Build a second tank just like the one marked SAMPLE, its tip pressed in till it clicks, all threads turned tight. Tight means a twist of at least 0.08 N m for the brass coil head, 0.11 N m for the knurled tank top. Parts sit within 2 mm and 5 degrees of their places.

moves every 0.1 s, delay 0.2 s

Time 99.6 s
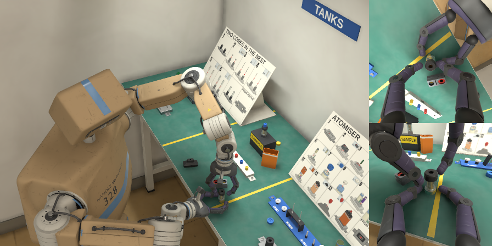C538 R532802520575531558561500421033t500475646i500524646e484742435 L533792521499600500402499520028t500522646i500478647e509707567

Rt500505500i500495500 Lt500495500i500505500
Rt500505500 Lt500495500i500505500
Rt500505500i500495500 L499499500t500497499i500505498
Rt500500499i500498500 Lt500492496i500514494
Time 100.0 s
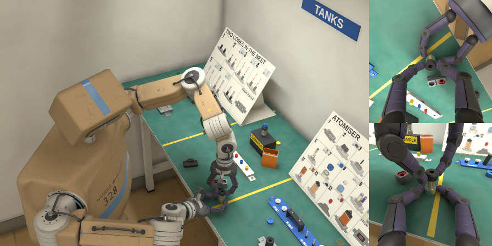C538 R532802520575531558561500421022t500481646i500519647e484742435 L533792521499600500402499520020t500518647i500481647e509707567

Rt500504498i500495498 Lt500486494i500521491
Rt500505498i500494498 Lt500485493i500522490
Lt500485494
Ri500496499 L499499500
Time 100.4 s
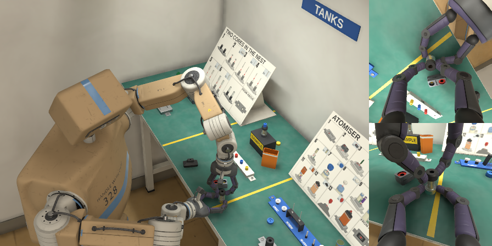C538 R532802520575531558561500421021t500481646i500518646e484742435 L533792521499600500402499520018t500517646i500483646e509707567

Rt500504499 L499500500
L498502500500504500500
L498502500500524500500
L499502500500546500500
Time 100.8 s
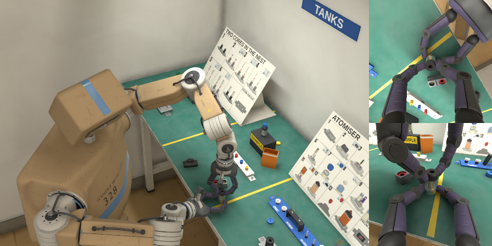C538 R532802520575531558561500421020t500482646i500518647e484742435 L533793521499600500402499522017t500517646i500483646e509707567

L499502500500559500500e496492494
L499502500500562499500
L498502500500561499500
L498502500501561500500e495492492
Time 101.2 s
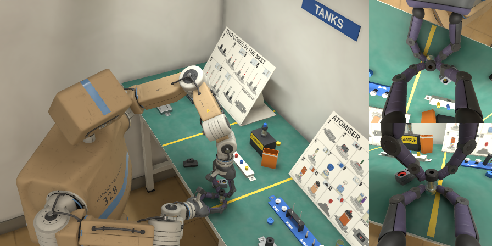C538 R532802520575531558561500421020t500482646i500518647e484742435 L533793521499600500435500576017t500517646i500484646e508705566

L498502500501561500500
L498502500500562500500
L498502501500562500500e499499497
L498502501501561500500e501503498
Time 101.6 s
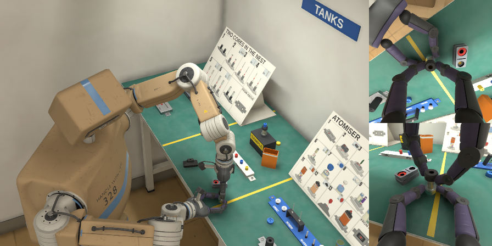C538 R532802520575531558561500421020t500482646i500518647e484742435 L533793521500600500518500598017t500517645i500484646e505700564

L498502501501561500500e502504499
L498502501500561500500
L498502501500561500500e501502499
L499502501501562500500e503506499
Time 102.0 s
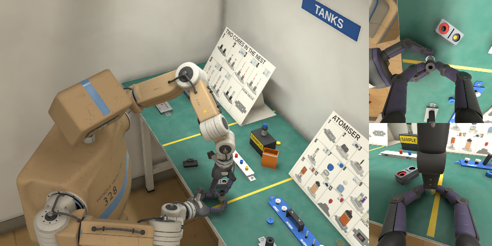C538 R532802520575531558561500421020t500482646i500518647e484742435 L533793521500600500592500539017t500517645i500483646e505699564

L499502501501562500500
L499502501500561500500e501502499
L499502501500562500500e502504500
L499502501500560500500e502504500
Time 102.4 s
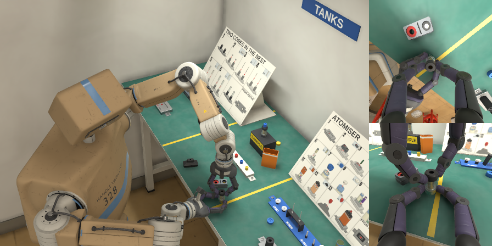C538 R532802520575531558561500421020t500482646i500518647e484742435 L533793521500600500588500452017t500517645i500483646e505699564

L499502501501562499500e502503499
L499502501501562499500e502503498
L499502501500562500500
L499502501500561500500e501503499
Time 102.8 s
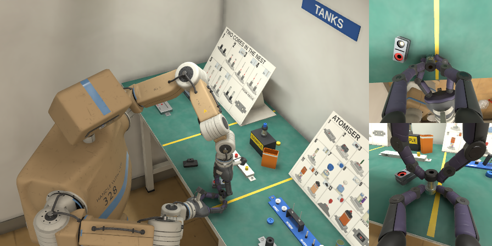C538 R532802520575531558561500421020t500482646i500518647e484742435 L533793521500600500530500405017t500517645i500484646e505699565

L499502501500562500500e503506499
L499502501501562500500
L499502500501561500500
Rt500503499i500497499 L499501500500558500500t500488496i500516495
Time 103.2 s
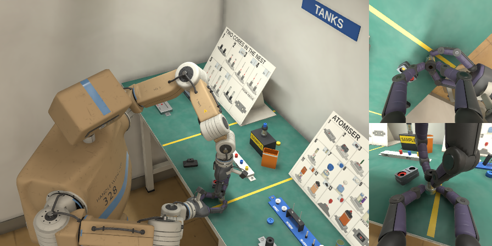C538 R532802520575531558561500421020t500482646i500518647e484742435 L533793521500600500437500422017t500517646i500484645e505699564

Rt500501500i500499500 L499500500500538500500t500496499i500505499
Rt500499500i500501500 L499498501500515500500t500501500i500499500
Rt500497500i500503500 L499497500t500503500i500497500
Rt500495500i500505500 L499497500500497500500t500505500i500496500
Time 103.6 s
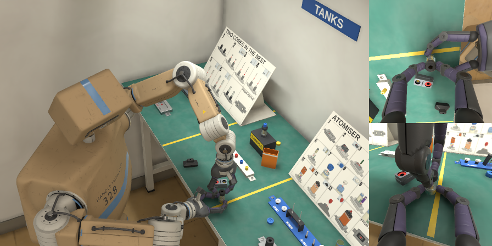C538 R532802520575531558561500421022t500481646i500519647e484742435 L533793521500600500406500467019t500519646i500482646e503696563

Rt500492500i500507500 L499497500500477500500t500507500i500493500
Ri500505500 L498498500500456500500t500505500
Rt500495500 L498499500500446500500
L498499500500444500500
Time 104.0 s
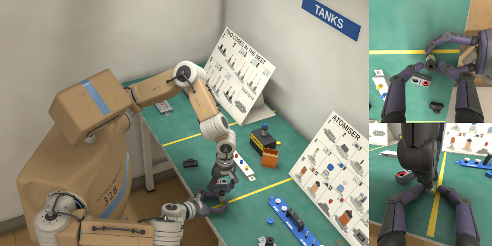C538 R532802520575531558561500421034t500474646i500525647e484742435 L533792521499600500421499439033t500526646i500476646e504698564

L499499500500443500500
Rt500499499 L499499500500443499500
L498499500500443500500
Rt500502499i500497499 L498499500500444500500
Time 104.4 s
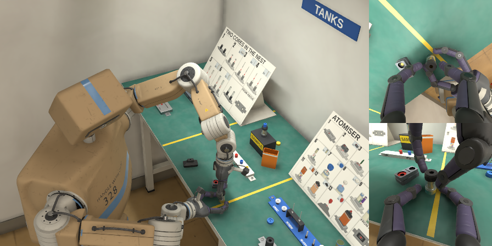C538 R532802520575531558561500421037t500472646i500525647e484742435 L533793521500600499491499400035t500526646i500475646e507702566

Rt500504500i500495499 L498499500501443500500
L498498500501443500500e502505497
L499499499500444500500
Rt500503500 L499499499500444500500e499499497
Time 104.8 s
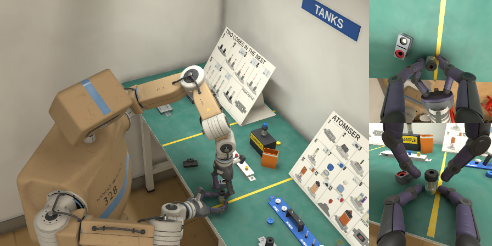C538 R532802520575531558561500421030t500475645i500522646e484742435 L533793521500600500567500426035t500526646i500475646e508706567

Rt500499501i500504501 L498499500500444500500
R499498499 L498498500500443500500e499499497
Rt500498501 L499499500500443500500
Rt500498500 L499499499500444500500e500501497
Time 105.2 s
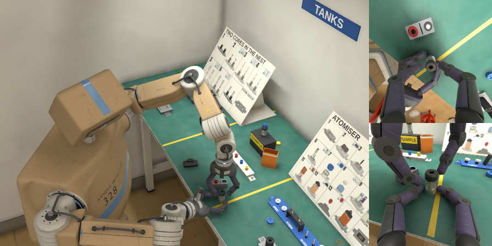C538 R532802520575531558561500421031t500475646i500523646e484742434 L533793521500600500600500499035t500526646i500475646e508706567

Rt500499500 L499499500500443500500e499498497
L499498500500448500500
L499498499500466500500
hold
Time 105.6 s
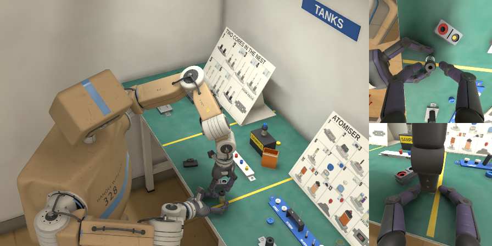C538 R532802520575531558561500421034t500474646i500525647e484741434 L533792521500600500571500571035t500526646i500475646e508706567

L498499500
hold
hold
R499499499 L499498499t500495500i500504500
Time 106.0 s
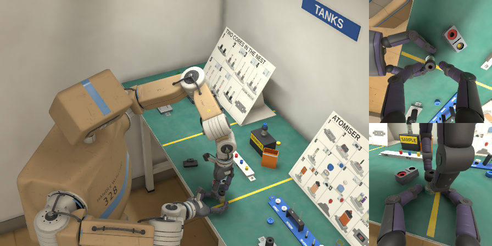C538 R532802520575531558561500421034t500474646i500525647e484742434 L533793521500600500562500578035t500526646i500475646e509706567

R499499498t500506500i500495500 L499498498
Lt500495500
Rt500506500i500495500 Lt500495500i500504500
Rt500506500i500495500 Lt500495500i500504500
Rt500506500i500495500 Lt500495500
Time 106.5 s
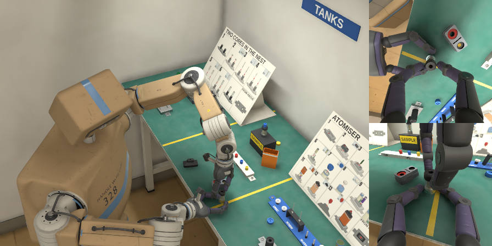C538 R532802520575531558561500421026t500479646i500521647e484741434 L533792521500600500562500578026t500521646i500478646e508706566

Rt500501499i500495500 Lt500501500i500504500
Rt500504498i500495498 Lt500495498i500507498
Rt500506497i500494497 Lt500489495i500515494
Rt500507498 Lt500483493i500520491
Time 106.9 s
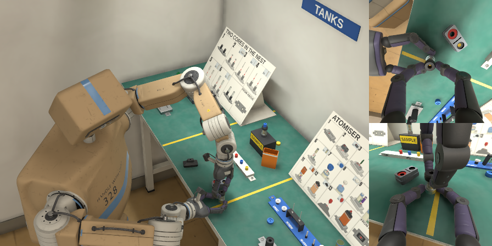C538 R532802520575531558561500421021t500481647i500519647e484741434 L533792521500600500562500578021t500518646i500480646e508706566

Rt500506499i500495499 Lt500485494
Rt500505499i500495499 L499499500t500485494i500520492
L499500500e499499497
Ri500494498 L498501500500503500500
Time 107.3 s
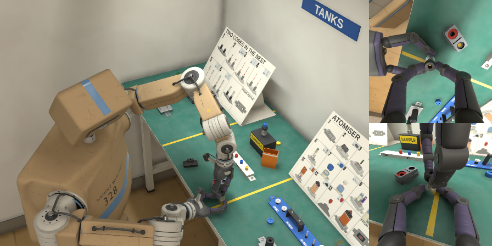C538 R532802520575531558561500421020t500482646i500519647e484741434 L533792521500600500562500578017t500516645i500482646e509706566

L498502500500521500500
L498503500500541500500
L498502500500551500500
L498502500500554500500
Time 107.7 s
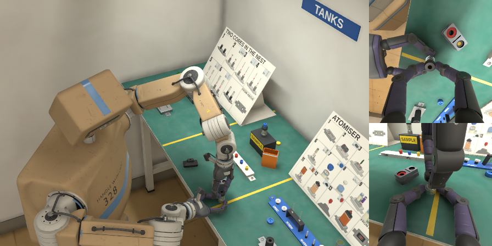C538 R532802520575531558561500421020t500482646i500519647e484742434 L533793521500600500576500565017t500516645i500482646e508705566

L498502501500553500500e495491494
L498502501500554500500
L498502501500554500500
L498502501500551500500e500500497
